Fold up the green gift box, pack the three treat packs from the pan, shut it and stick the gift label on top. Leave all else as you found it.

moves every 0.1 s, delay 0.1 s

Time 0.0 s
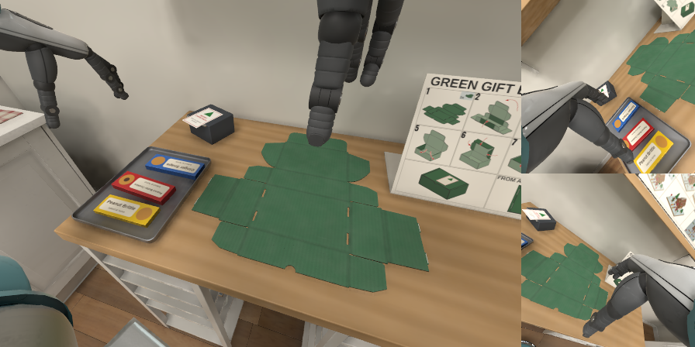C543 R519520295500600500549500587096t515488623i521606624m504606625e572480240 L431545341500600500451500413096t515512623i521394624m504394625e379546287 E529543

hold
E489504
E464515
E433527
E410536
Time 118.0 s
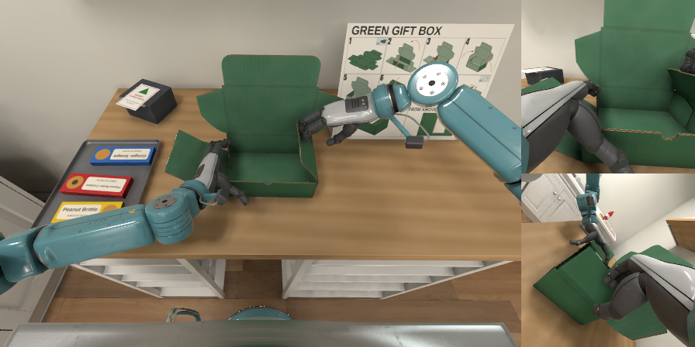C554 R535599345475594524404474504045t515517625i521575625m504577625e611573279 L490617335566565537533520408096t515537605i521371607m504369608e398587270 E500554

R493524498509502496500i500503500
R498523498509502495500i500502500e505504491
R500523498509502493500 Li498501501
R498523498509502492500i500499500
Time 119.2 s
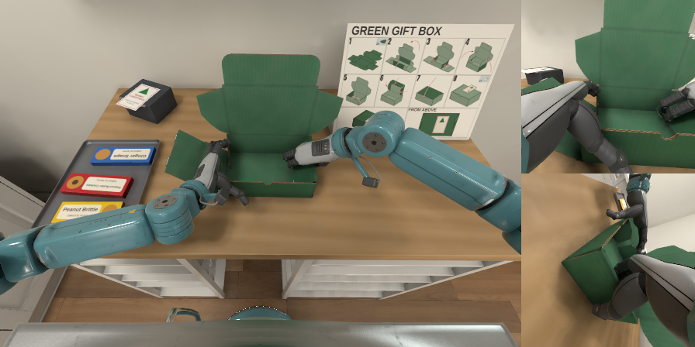C554 R532621344501591542400500503046t515517625i521578625m504577625e608579278 L490617335566565537533520408096t515537605i521370607m504370608e398587270 E500554

hold
hold
R502501501t500505500i500499500m500495500
R504502501i500500501
R505502501t500505500i499500500m500495500
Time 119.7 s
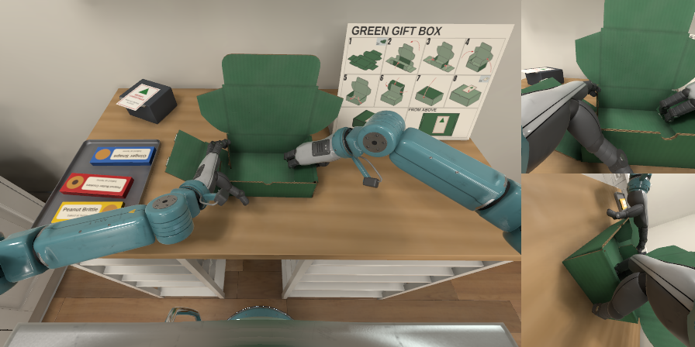C554 R533622344501591542400500503041t515520625i521578626m504574625e609579277 L490617335566565538533520408096t515537605i521370607m504370608e398587270 E500554

R505501501t500505500i500499500m500501500
R505500501t500504500m500501500 Lt501501500
R504500500t500505500 Lt500500501m501500500
R504501500t500505500i500499500 Lt500499501m500499500
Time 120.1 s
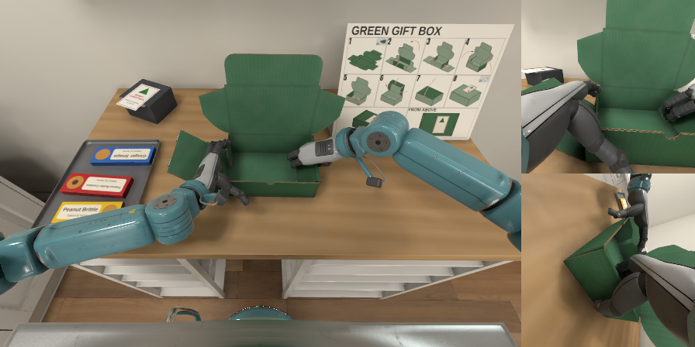C554 R535622345501591542400500503037t516525625i521579626m504575625e610578277 L490617335566565537533520408096t515537605i521370607m504371608e398587270 E500554

R504501500t499505500
R504500500t499505500
R503500500t500504500
R502500500t501505498i500495499m500497499 Li499502501
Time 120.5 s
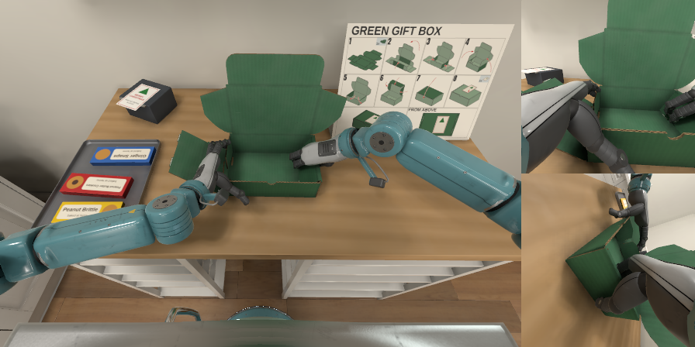C554 R536622345501591542400500503033t515530625i521579626m504576626e611578276 L490617335566565537533520408096t515537606i521370607m504369608e398587270 E500554

R502500500t502518493i500485497m500492498
R503500500t503530486i499476494m500487496 Li499502500
Rt504531485i499477494m500488496
R501500500t503530486m501489497 Lt500500501
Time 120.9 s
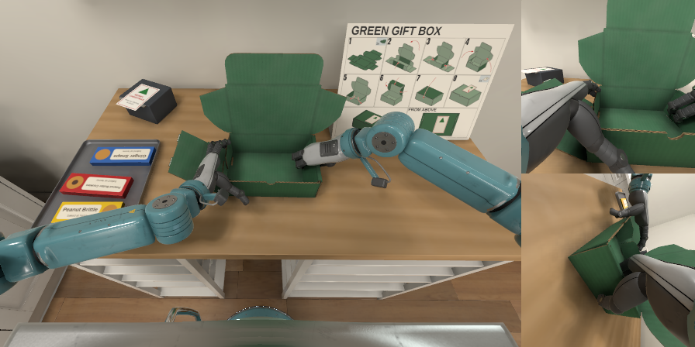C554 R537622344501591542400500503019t516537622i521571624m504570624e611578276 L490617335566565537533520408096t515537606i521371607m504369608e398587270 E500554

R501500500i500480494 Li498501501
Rt503527487i500481494m501490497
Rt502516494i500488497m500494499
Rt501511496i499491498m500495499 Lm501501500
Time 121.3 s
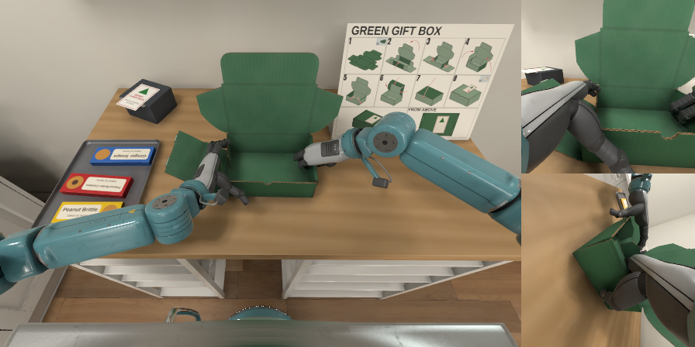C554 R538622344501591542400500503004t516545621i521564624m505565624e611578275 L490617335566565537533520408096t515537607i521370607m504369608e398587270 E500554

Rt501512495 Lt500499500
Rt501515494i499488497m500493498
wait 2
R501500500508500500500t501510496i500492497m500494498
R503501498516500499500t500505498i500495498m500496498
R503502497519500499500t500502500i500498500m500496499 Lm501502501
